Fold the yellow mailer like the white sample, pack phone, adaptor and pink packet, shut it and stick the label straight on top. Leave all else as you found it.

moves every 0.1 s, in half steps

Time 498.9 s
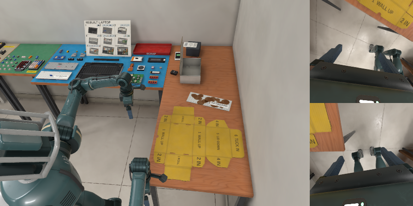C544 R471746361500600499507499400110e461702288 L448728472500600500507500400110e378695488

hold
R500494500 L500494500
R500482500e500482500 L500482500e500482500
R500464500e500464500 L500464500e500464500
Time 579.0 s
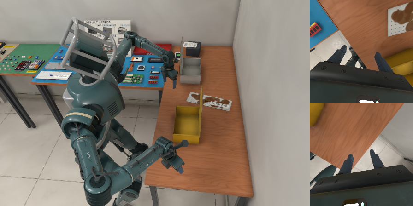C544 R505743385523597509568491427050e441674332 L503748548500600499566500425085e445682590

R474492417493464505500 L468506582502462500500
R474494417493464505500 L471506589502462500500
R474494417493464505500 L478504598500464500500
R475494424493466505500 L487504605500466500500
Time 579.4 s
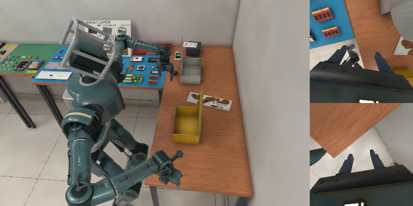C544 R500742368517598511584491447050e427677327 L497749568500600499584500445085e429688592

R483496453495480503500e475498494 L490504608502468500500e456522500
R494498485498492502500 L492502610502470500500e468520497
L494502610502470500500e482514497
L494504612502468500500
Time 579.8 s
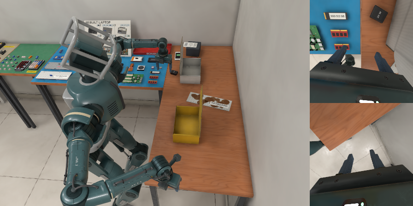C544 R498741364516598510588491453050e423676326 L495749591499600500594501466085e421692592

L494504610502468500500
L494502610500470500500
L496500611500470500500
L497502605502472500500e524494501
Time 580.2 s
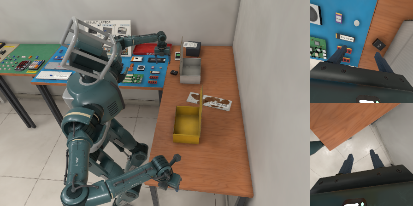C544 R498741364516598510588491453050e424676326 L493750615499600499599501489085e422691592

L499502564502482498500
L501500522
R500500498
hold
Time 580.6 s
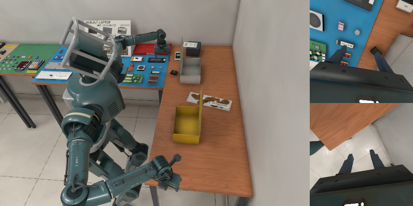C544 R498741364516598510588491453050e424677326 L493750621500600499600500494085e424691592

hold
hold
R498500500
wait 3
B500501499
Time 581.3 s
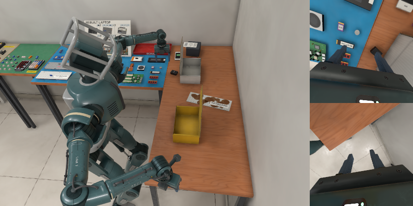C544 R498741364516598510588491453050e423677326 L493750620500600500600500494085e424691592

B500504499
B500509498
B500515496
B500520495
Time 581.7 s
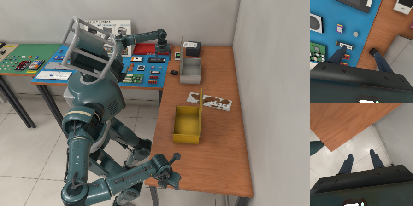C544 R498741366516598510587491452050e423677329 L495750623500600500600500493085e426691596

B500524494
B500528493
B500531493
B499534492
